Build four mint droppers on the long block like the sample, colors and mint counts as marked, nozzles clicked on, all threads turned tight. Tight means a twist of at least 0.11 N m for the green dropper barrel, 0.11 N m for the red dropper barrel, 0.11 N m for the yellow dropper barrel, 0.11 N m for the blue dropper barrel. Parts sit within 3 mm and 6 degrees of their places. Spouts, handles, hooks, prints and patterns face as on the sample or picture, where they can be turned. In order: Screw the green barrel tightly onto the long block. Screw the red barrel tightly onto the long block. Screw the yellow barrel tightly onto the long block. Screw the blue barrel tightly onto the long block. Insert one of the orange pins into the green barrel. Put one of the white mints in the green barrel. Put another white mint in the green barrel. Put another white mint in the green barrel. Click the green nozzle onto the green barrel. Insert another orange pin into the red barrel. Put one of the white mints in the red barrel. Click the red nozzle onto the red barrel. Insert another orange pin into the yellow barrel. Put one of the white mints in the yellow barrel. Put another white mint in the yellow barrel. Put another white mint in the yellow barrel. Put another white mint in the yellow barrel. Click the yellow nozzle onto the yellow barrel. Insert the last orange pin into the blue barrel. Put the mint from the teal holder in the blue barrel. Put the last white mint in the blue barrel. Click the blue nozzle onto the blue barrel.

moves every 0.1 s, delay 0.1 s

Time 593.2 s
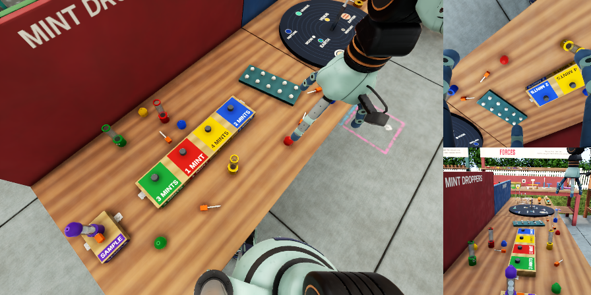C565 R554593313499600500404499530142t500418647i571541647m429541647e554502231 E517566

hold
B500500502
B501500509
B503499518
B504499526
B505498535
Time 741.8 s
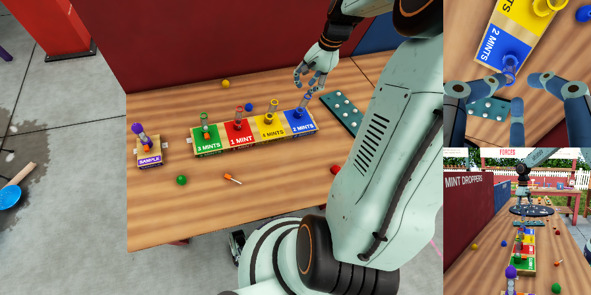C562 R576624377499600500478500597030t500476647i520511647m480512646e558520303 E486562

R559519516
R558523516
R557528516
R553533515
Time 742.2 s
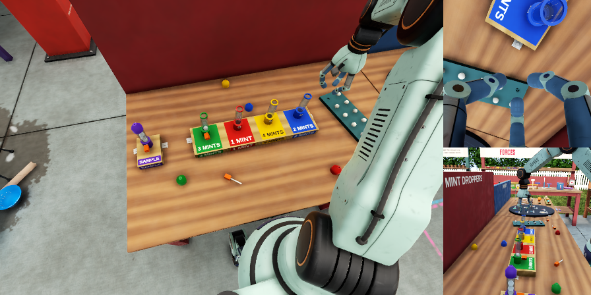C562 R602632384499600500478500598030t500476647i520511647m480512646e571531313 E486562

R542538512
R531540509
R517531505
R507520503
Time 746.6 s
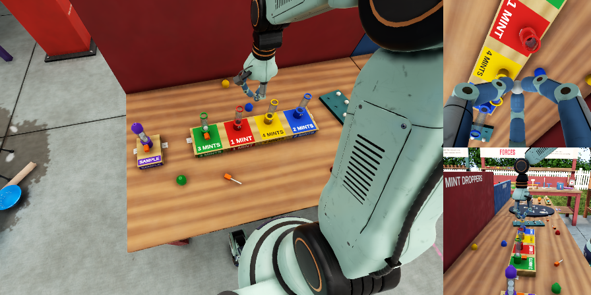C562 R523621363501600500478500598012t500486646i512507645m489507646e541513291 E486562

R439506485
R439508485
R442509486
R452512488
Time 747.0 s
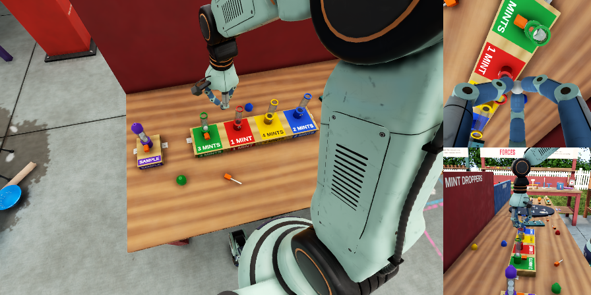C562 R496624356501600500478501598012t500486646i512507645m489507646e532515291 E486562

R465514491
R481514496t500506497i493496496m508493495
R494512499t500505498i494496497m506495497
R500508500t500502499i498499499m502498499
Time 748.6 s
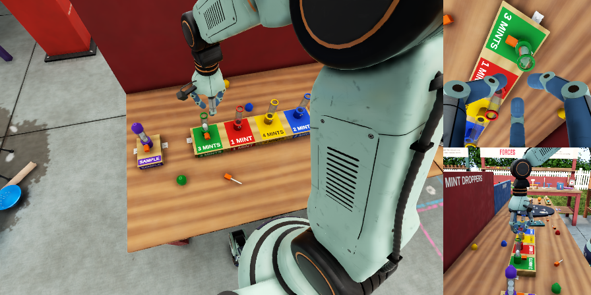C562 R492624354500600500478500598030t500477646i520512646m480512646e529516292 E486562

R563490510
R564494511
R564497511
R564500510
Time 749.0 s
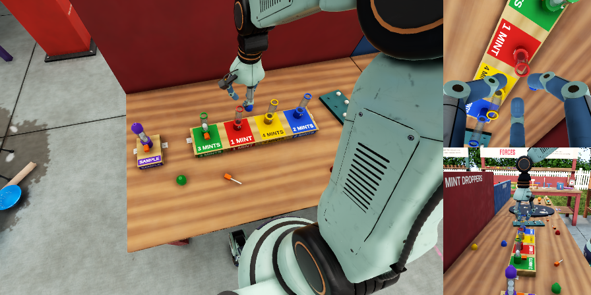C562 R520620359499600500478500598030t500477646i520512646m480512646e539512288 E486562

R564501511
R565502511
R564504511
R565506511
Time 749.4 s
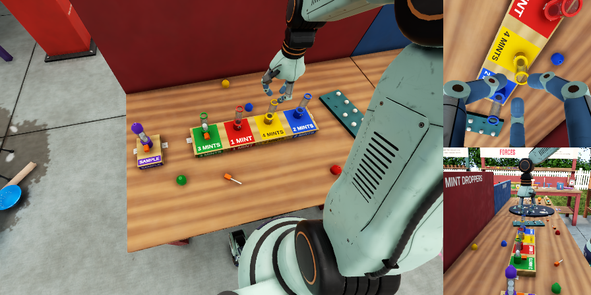C562 R548620364499600500478500598030t500477646i520512646m480512646e547512289 E486562

R565508511
R564510511
R563511512
R563514512
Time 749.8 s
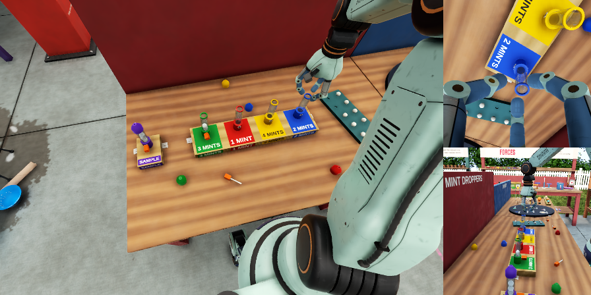C562 R576623369499600500478500598030t500477646i520512646m480512646e556515296 E486562

R564516511
R563519511
R561523511
R558528511
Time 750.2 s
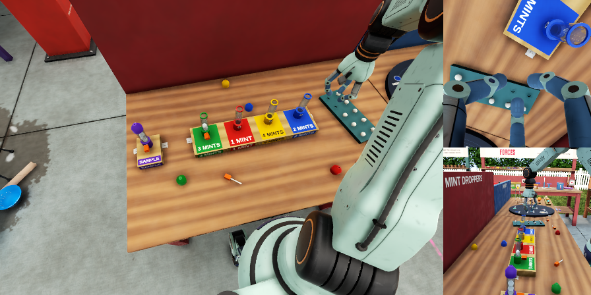C562 R603631373499600500478500598030t500477646i520512646m480512646e568523305 E486562

R554534510
R544539508
R533540506
R518530504
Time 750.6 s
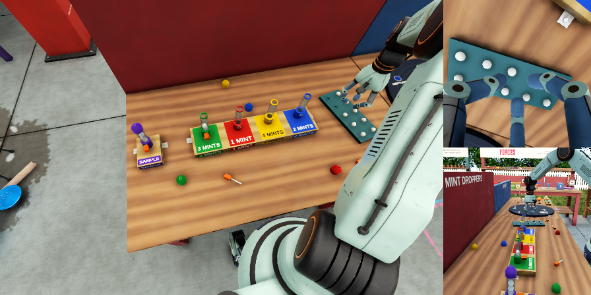C562 R625645377500600499478500598030t500477646i520512646m480512646e583537314 E486562

R507520502501500500500
R502513501
R500509500
R500504500
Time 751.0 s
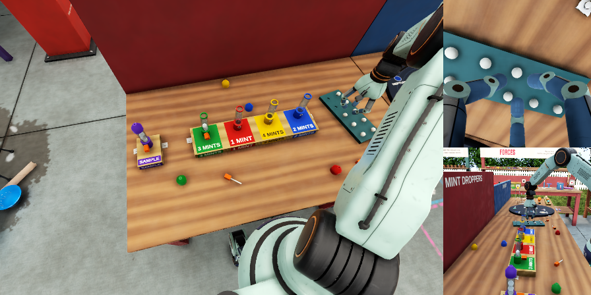C562 R628653378499600500478500598030t500477646i520512646m480512646e587544317 E486562

hold
hold
R500511500500500499500
R500521501
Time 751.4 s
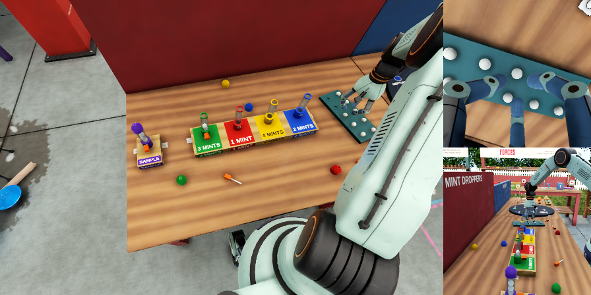C562 R628654378500600500478500598030t500477646i520512646m480512646e587544317 E486562

R500522501
R500517500t500505500i496497500m504497500
R499510499t500502500i499499500m500499500
R500504500t500504499i494497498m505497498
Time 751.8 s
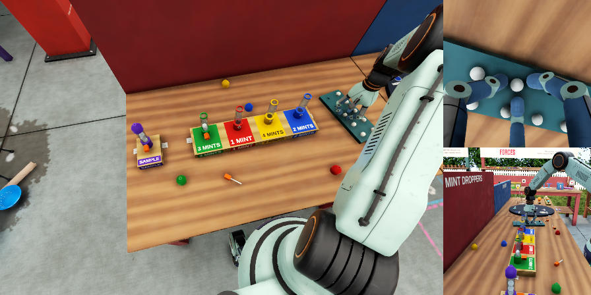C562 R628663378500600500478500598026t500480646i518511646m481511646e589549320 E486562

Rt500504500i496498500m503498500
hold
Rt500503501i498498501m502499501
Rt500503501i497498501m503498501
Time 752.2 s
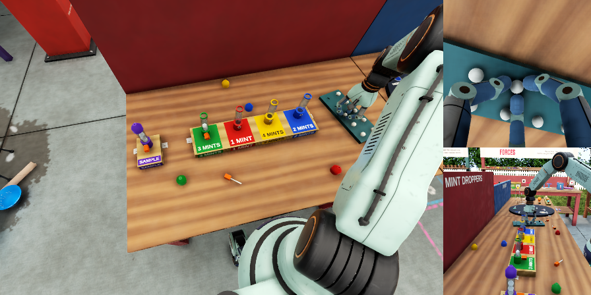C562 R628664378500600500478500598018t500484646i514509646m484509646e589549320 E486562

Rt500501500m503498500
Rt500502499i498499499m501499499
R500499500t500505497i494496496m504498497
R499490500t500506497i493496495m505497497
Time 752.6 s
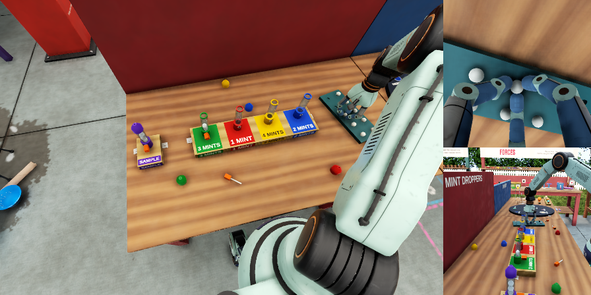C562 R628664378500600500478500598014t500485647i513508647m487507646e589549320 E486562

R497478500i493495496m506497497
R491462499t500506497i493495496m506497497
R481451497
R469450495m507497497
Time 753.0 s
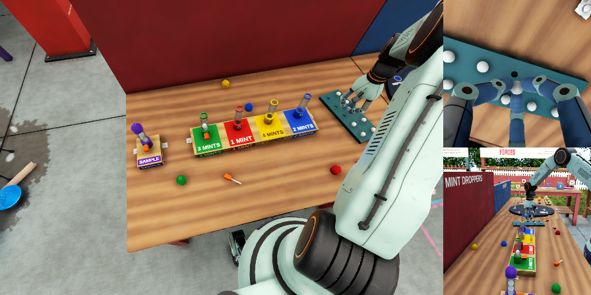C562 R625651378501600501478500597012t500486646i512507646m487507645e586543317 E486562

R458455493t500507497i491494495m508496496
R450462492t500508496i490493494m509495495
R445470491
R442476490
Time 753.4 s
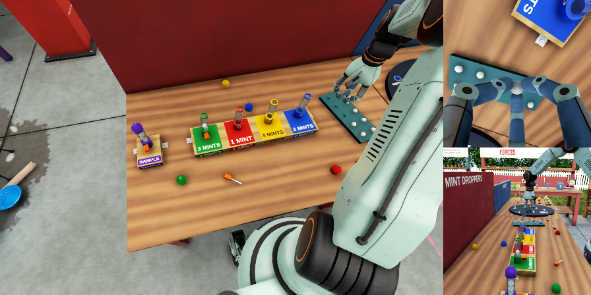C562 R606633374501600501478499598012t500486646i512507646m488507645e574528308 E486562

R440480489
R439484490
R438487490
R438490490
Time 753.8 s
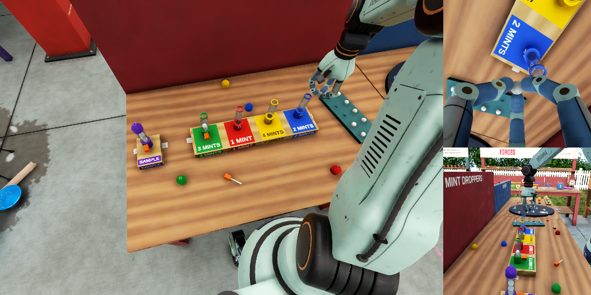C562 R580624370501600501478500598012t500486646i512507646m488507645e560518299 E486562

R437492490
R437495490
R437497490
R436498490
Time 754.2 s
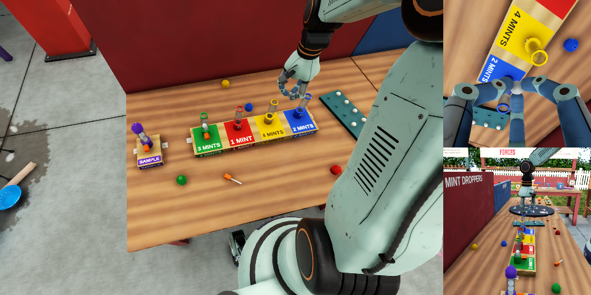C562 R552621365501600500478500598012t500486646i512507646m488507645e550513292 E486562

R436499490
R436501490
R437503490
R436504490
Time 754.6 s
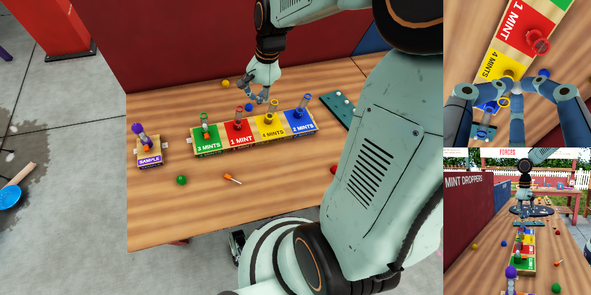C562 R525621360501600500478500598012t500486646i512507646m488507645e542512288 E486562

R436506490
R436508490
R439510491
R449512492
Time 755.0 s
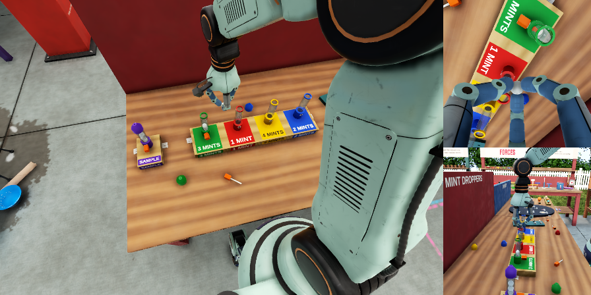C562 R497623355501600500478500598012t500486646i512507646m488507645e533514290 E486562

R462514495
R480514498
R494513499t500506498i492494496m506496497
R500509500t500502499i497498499m502499499
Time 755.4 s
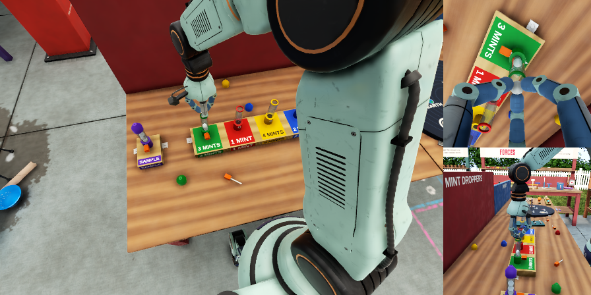C562 R484629353501600500478500598012t500486646i512507646m488507645e525518294 E486562

Rt500499500i501501500m499501500
Rt500497500i503502500m497502500
R500500500t500495500i504502500m496502500
Rt500493500i507503500m494504501
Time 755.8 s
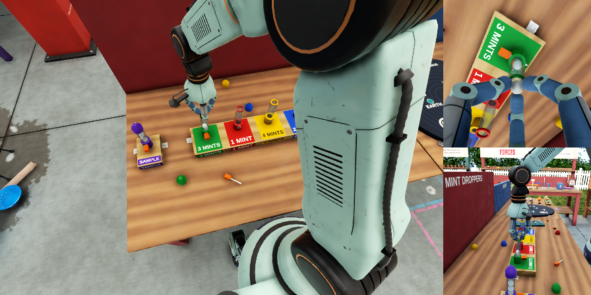C562 R484631353500600500478500598017t500483646i514509646m486508645e524519295 E486562

Rm495503501
hold
R500498500t500493500i506504500m494504500
R499491499t500490500i508505500m491505500
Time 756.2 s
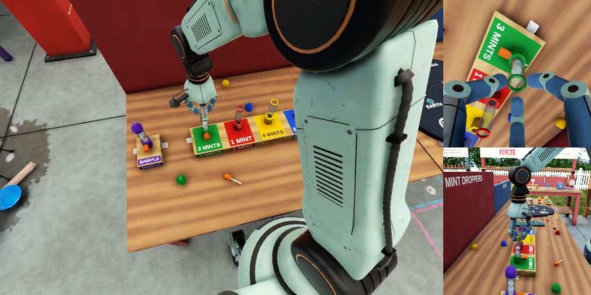C562 R484631353500600500478500598030t500477646i520511646m480511646e524519295 E486562

R497486495
R492487481
R486494467
R481505456
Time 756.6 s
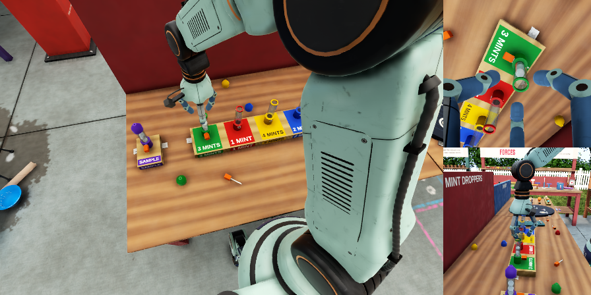C562 R481626347500600500478500598048t500468646i527516646m472516646e525516291 E486562

R478516450
R478523450
R479528452
R480533453
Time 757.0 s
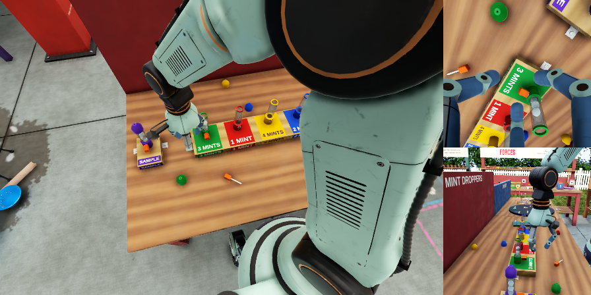C562 R472633326500600500478500598048t500468646i528516646m472516646e523514284 E486562

R482535458
R487533469
R492529479
R496520489
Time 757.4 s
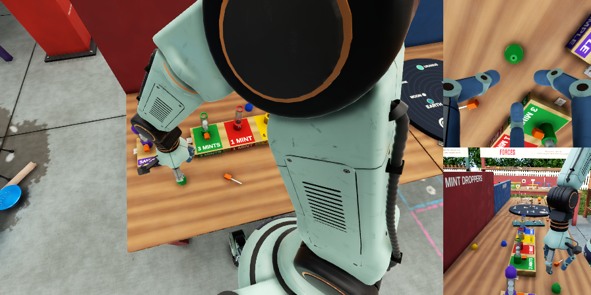C562 R465648310501600500478500598048t500468646i528516646m472516646e513517283 E486562

R498512496
hold
hold
R501500500
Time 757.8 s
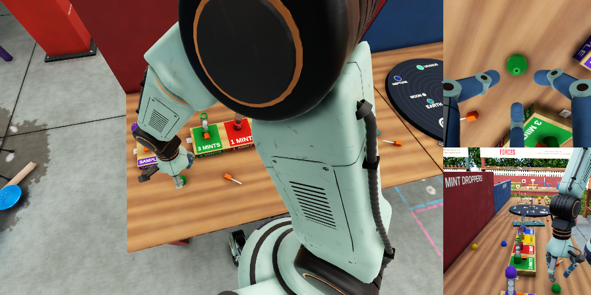C562 R464653308500600500478500598048t500468646i528516646m472516646e509520284 E486562

hold
R499502500
R498508499
R497516497
